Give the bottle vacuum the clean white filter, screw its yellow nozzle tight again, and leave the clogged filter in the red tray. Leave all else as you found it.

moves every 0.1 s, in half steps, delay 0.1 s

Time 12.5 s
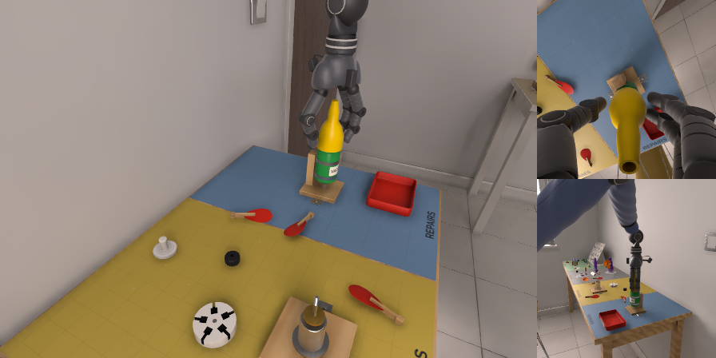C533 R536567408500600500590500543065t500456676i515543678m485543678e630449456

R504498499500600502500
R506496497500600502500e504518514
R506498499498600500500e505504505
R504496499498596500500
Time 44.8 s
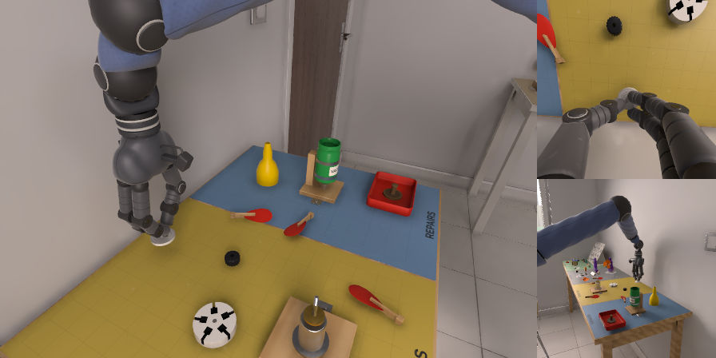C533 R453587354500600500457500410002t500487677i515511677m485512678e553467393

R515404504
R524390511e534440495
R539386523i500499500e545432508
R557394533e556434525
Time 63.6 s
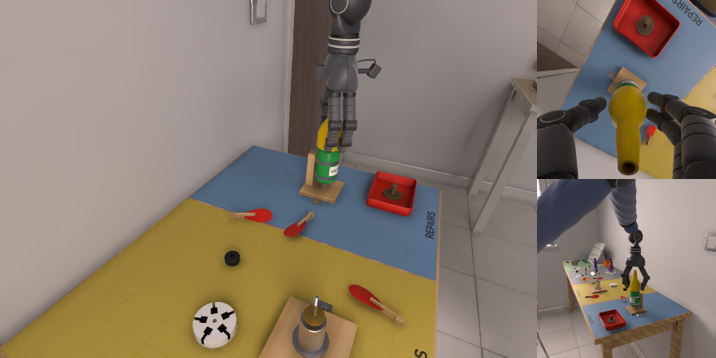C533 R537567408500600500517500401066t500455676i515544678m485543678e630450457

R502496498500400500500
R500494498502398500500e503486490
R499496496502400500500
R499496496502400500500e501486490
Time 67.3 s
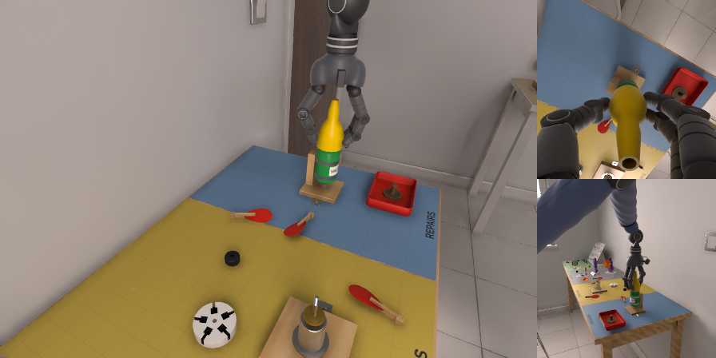C533 R536567407500600500599500486050t500464676i515536678m485536678e630452457

R502498500500600502500e500518512
R502498500500598500500
R502498500500600500500e499518510
R502498500500600502500
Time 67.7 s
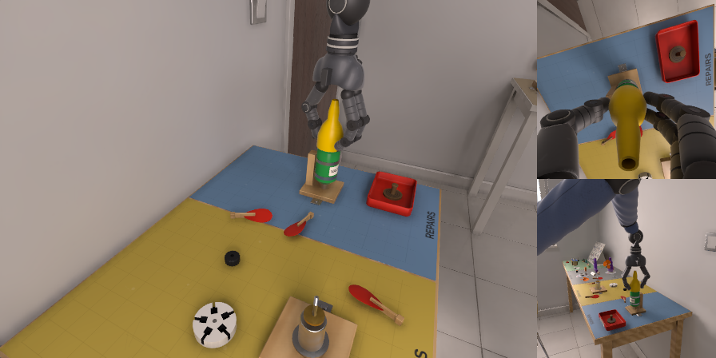C533 R536567407500600500565500424050t500464676i515536678m485536678e629455459

R504498497500600502500e504516512
R502498498500600502500
R502498498500600500500e499516510
R504498497500602500500
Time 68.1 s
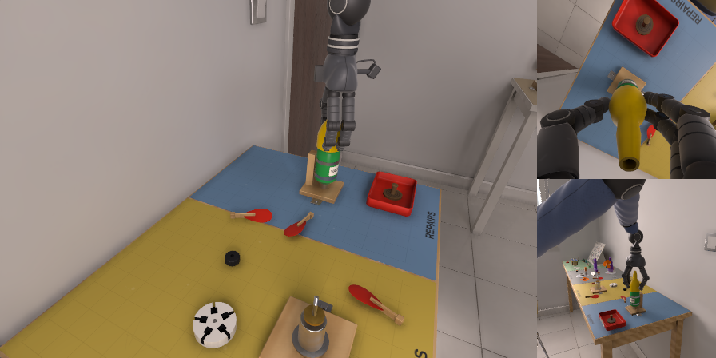C533 R537567408500600500497500400050t500464676i515536677m485536678e629458461

R504498497500602500500e499516508
R504498497500600500500
R502498498500598500500e499514508
R502498498500586502500e502496498
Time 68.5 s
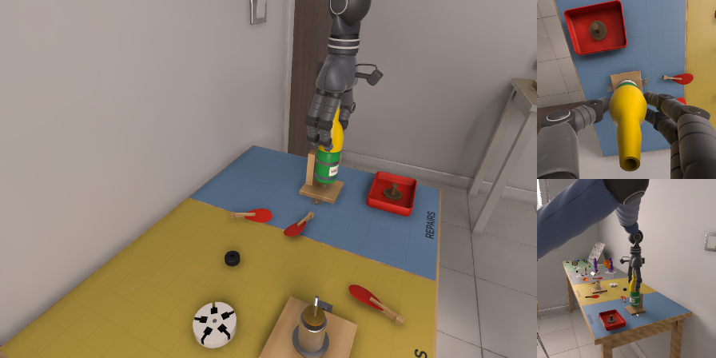C533 R537567408500600500431500428050t500464676i515536678m485536678e629461463

R501498496500566502500t500527492i500479495m500478495e508468485
R502496498500540500500t500513497i500490498m500490498e506466481
R502496498500516500500t500499500i500500501m500500501
Rt500498500i500501500m500501500
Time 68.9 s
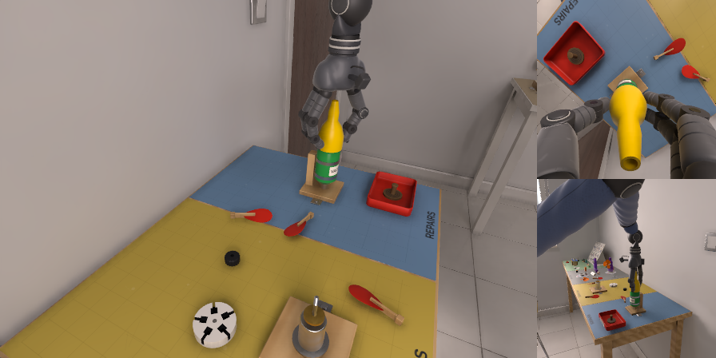C533 R537567407500600500405500469050t500464676i515537678m485536678e630456460

Rt500498500i500503500m500503500
Rt500497500i500503500m500503500
Rt500494500i500505500m500505500
Ri500505500
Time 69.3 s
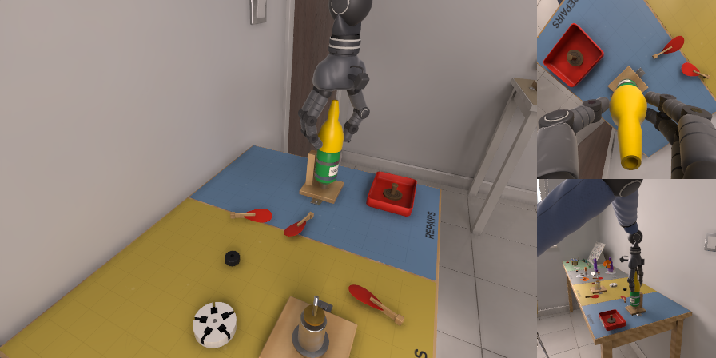C533 R537567408500600500404500471056t500461676i515540678m485539678e630456460

Ri500503500
hold
hold
hold
R500498498502474500500
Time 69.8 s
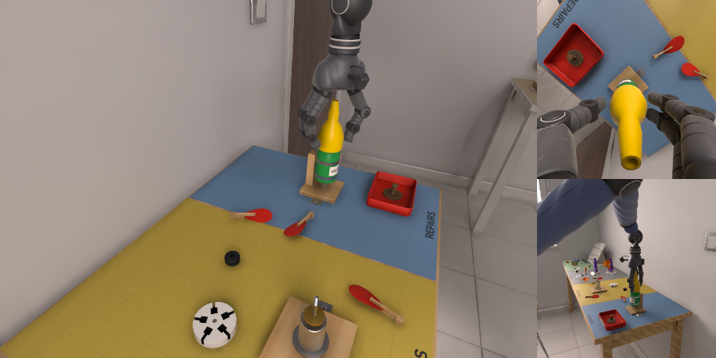C533 R537567408500600500404500471065t500455676i515543678m485543678e630455460

R500498498502444500500e499494496
R500496498500422500500
R500496498500408500500e501490494
R498498498502402500500
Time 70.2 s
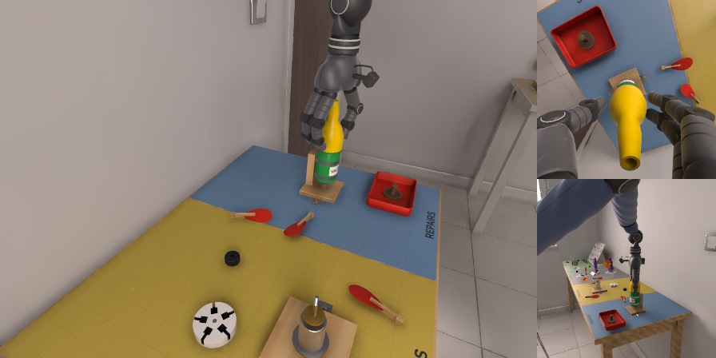C533 R537567408500600500425500434065t500455676i515543678m485543678e630454459

R498498498502398500500e499488490
R500496498502400500500
R500496498500400500500e501488492
R499498496500400500500
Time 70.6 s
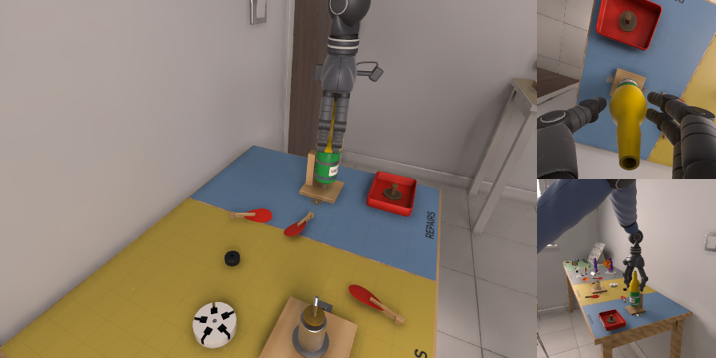C533 R536567408500600500489500401065t500455676i515543678m485543678e630451457

R497498496502400500500e499486490
R499496496502402500500
R499496494502400500500e499486490
R501496496500398500500
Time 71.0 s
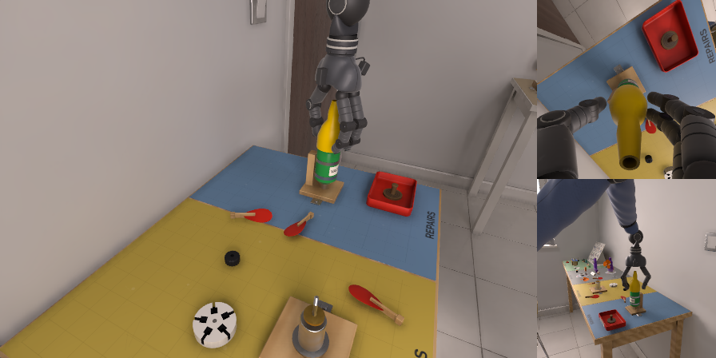C533 R536567407500600500558500419065t500455676i515543678m485543678e630448455

R501498496500400500500e501486490
R501498496500400500500
R499496494502400500500e498484486
R501496496502400500500
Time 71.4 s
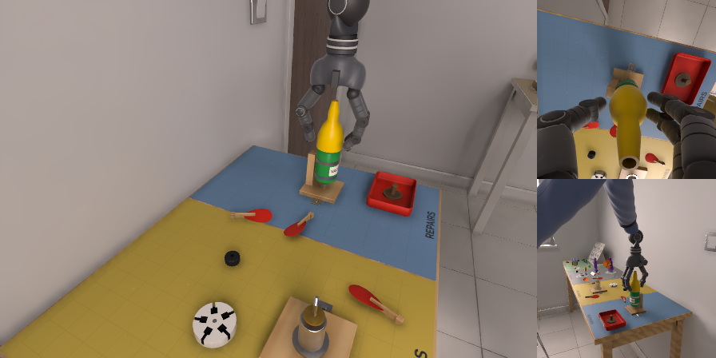C533 R536567407500600499598500478065t500455676i515543678m485543678e630444452

R501496496502400500500e500484488
R503498496500402500500
R503498496500400500500e502484488
R503498496500400500500
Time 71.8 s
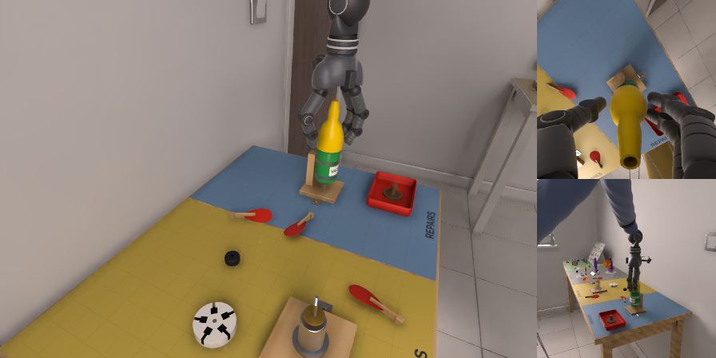C533 R536567407500600500587500549065t500455676i515543678m485543678e630440449

R503496496502400500500e502482486
R504496497502400500500
R502496498500410500500
R502498498500430500500e501524520
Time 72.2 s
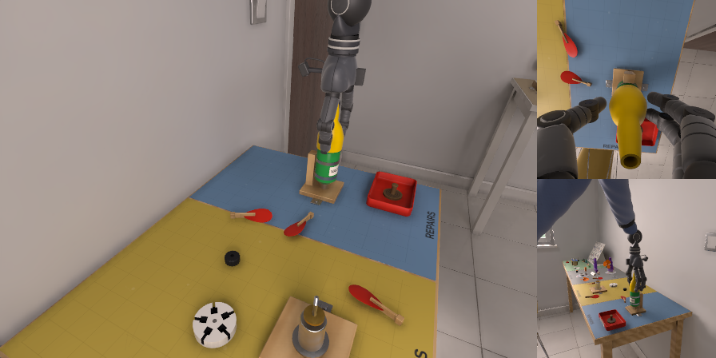C533 R537567406500600500533500595065t500455676i515543678m485543678e631436446

R502498500500454500500t500505500i500495500m500495500e498540533
R502498500500480500500
Ri500495500m500495500
Rt500504500i500495500m500494500
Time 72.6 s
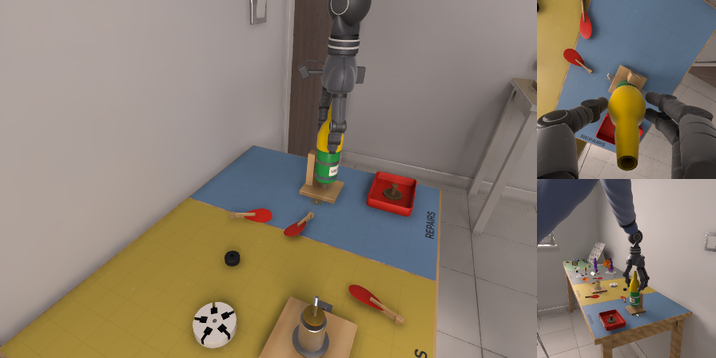C533 R537567407500600500505500600058t500459676i515540678m485540678e631440449

Rt500504500i500495500m500494500
Rt500505501i500499500m500499500
Rt500503500i500497499m500496499
Rt500514496i500488497m500488497
Rt500524492i500480495m500479494
Rt500528490i500477494m500477493
R501498496500510500500t500528490i500477494m500476493e496524519
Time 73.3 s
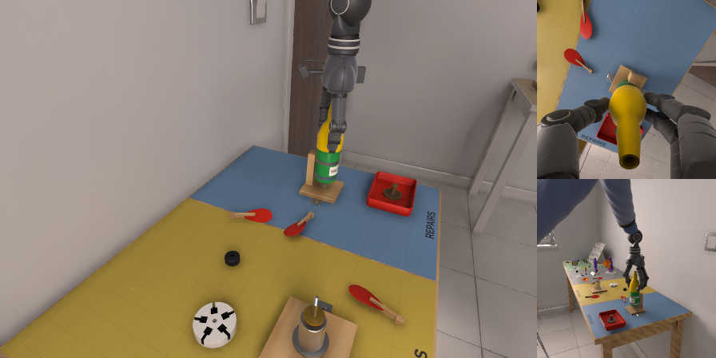C533 R537567407500600500506500600050t500463676i515537678m485536678e631440449

R501498496500534500500t500528491m500476494e494544533
R500498498500560500500
R500498498500582500500
R500498498500594500500
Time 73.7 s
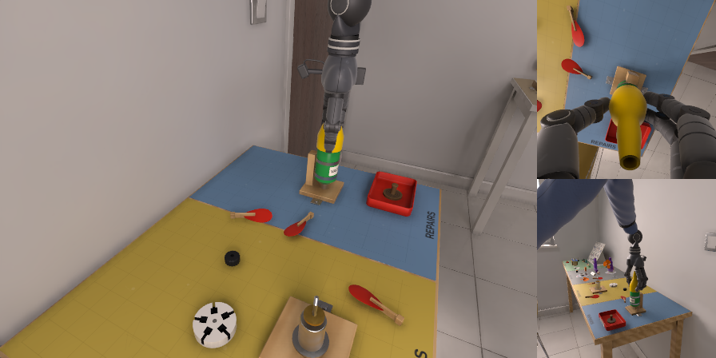C533 R537567407500600500528500596050t500464676i515536678m485536678e630445453

R500498498500598500500e498520514
R500498498500598500500
R500498498500598502500e500518512
R500498498500598502500
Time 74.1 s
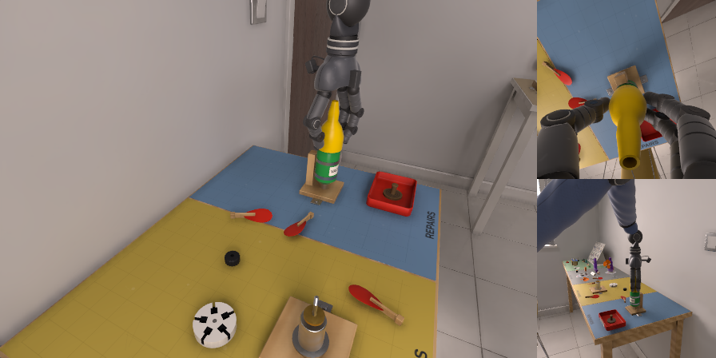C533 R536567407500600500583500556050t500464676i515536678m485536678e629449456

R502498498498596500500e500520514
R502498498498594500500e501506506
R502498498500594502500e502502502
R502498498500596502500
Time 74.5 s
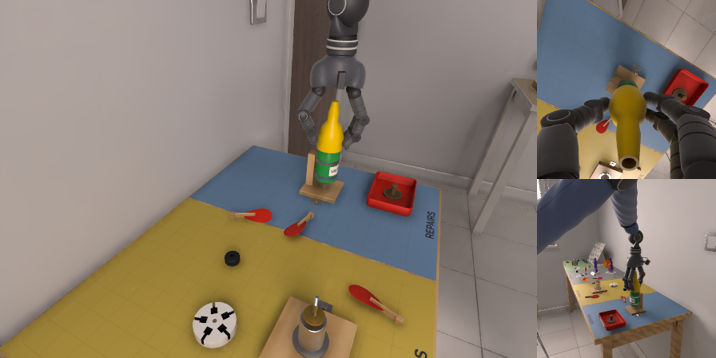C533 R536568407500600499599499489050t500464676i515536678m485536678e629451457

R502498498500598500500e500518512
R502498500500596500500
R502498498500598502500e499516510
R502498498500598502500
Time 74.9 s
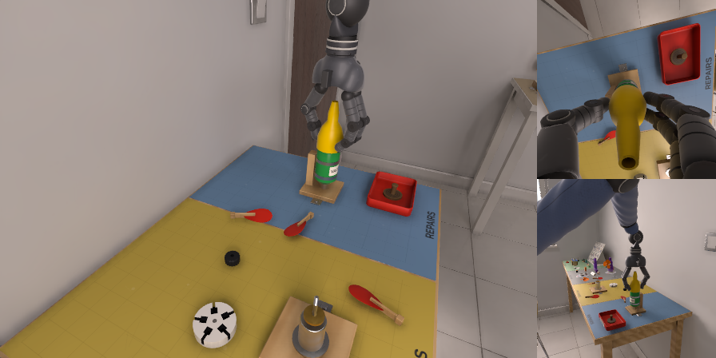C533 R536568407501600500568500427050t500464676i515536678m485535678e629454458

R502498498500596502500e502518512
R502498498500598500500
R504498497500598500500e499516510
R504498497500598500500
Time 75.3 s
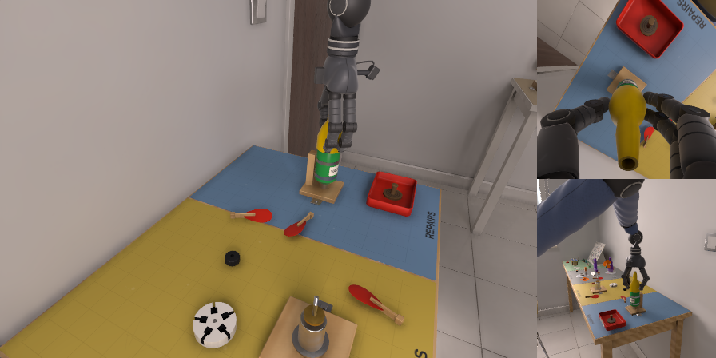C533 R537568408500600500504500400050t500464676i515536678m485535678e629457460

R504498497500598500500e501516510
R504498497500598500500
R501498496500584502500e502502502
R501498496500558502500
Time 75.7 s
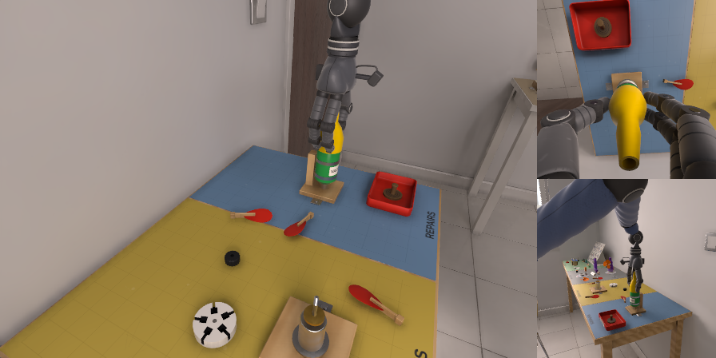C533 R537568408500600500437500422050t500464676i515536678m485536678e629460462

R501496496500532500500e502494498
R502498498500516500500
hold
hold
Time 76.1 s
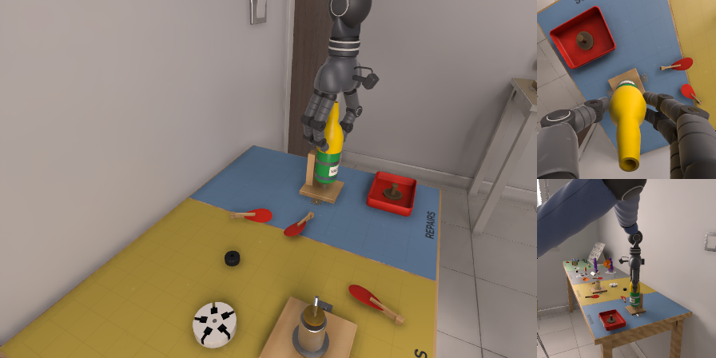C533 R537568407500600500419500441049t500464676i515535678m485536678e629458461

Rt500520494i500485497m500483496
Rt500506499i500496499m500495499
Rt500499500i500501500m500501500
Rt500498500i500502500m500502500
Rt500497500i500503500m500503500
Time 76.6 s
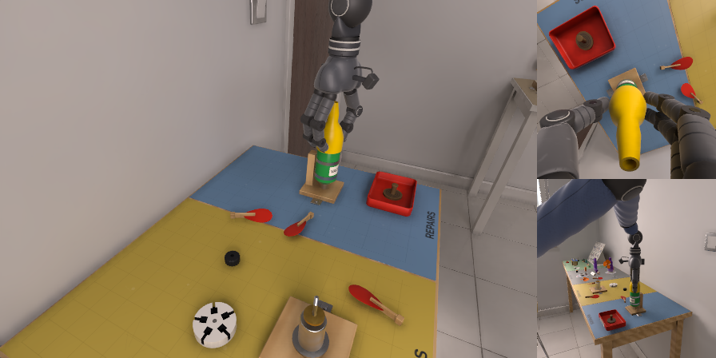C533 R537568407500600500419500441053t500462676i515537678m485538678e629458461

Rt500496500i500504500m500504500
Rt500494500i500506500m500505500
hold
Ri500503500
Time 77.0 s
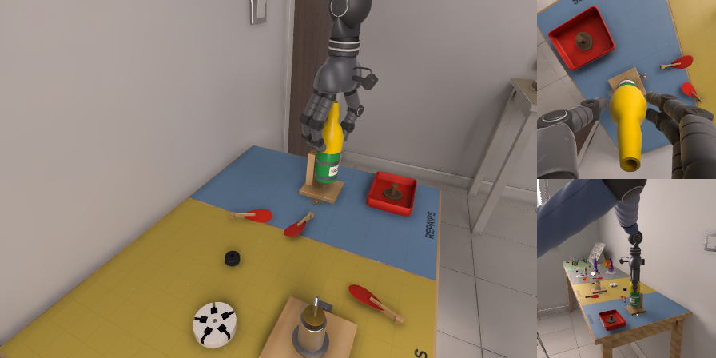C533 R537568408500600500418500443063t500457676i515542678m485542678e629458461

hold
R501490496t500495500i500505500m500505500
R501464496t500488500i500512500m500512500e511462480
R502432498e522440469
R501396496e530438468
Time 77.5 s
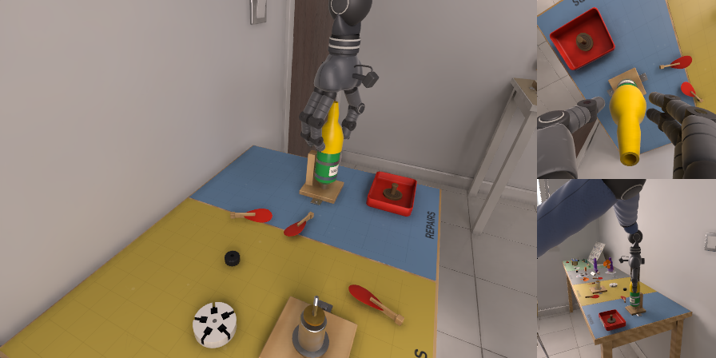C533 R537566408500600500418500443075t500450676i515548678m485548678e630455460

R501380496i500503500e529448472
R500378498e524450471
R500392498e520452469
R502420498e518452465
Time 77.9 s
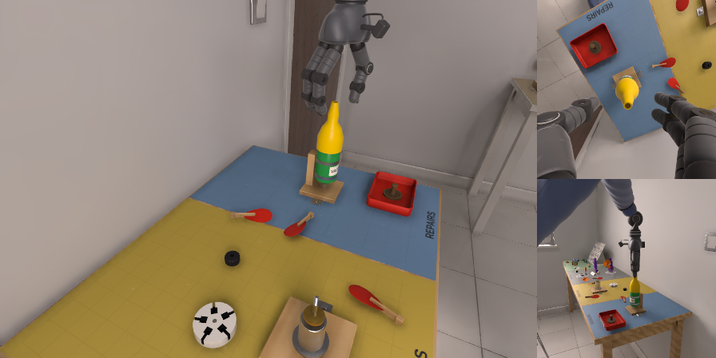C533 R537543407499600500418499443089t500443676i515555678m485555678e637442453

R501446496e515454464
R501472496e509472477
R500490498
hold
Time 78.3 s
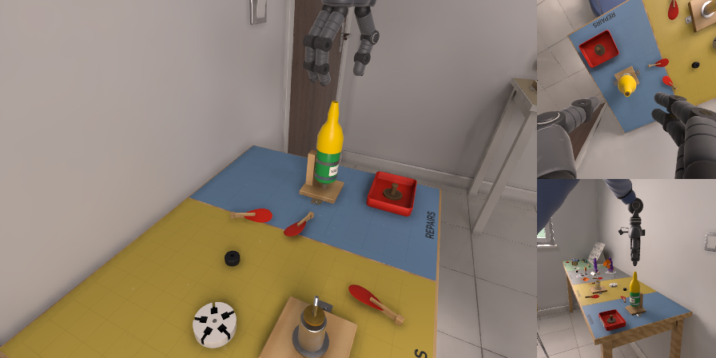C533 R537530407500600500418500443089t500443676i515555678m485555678e641433446

hold
hold
hold
hold
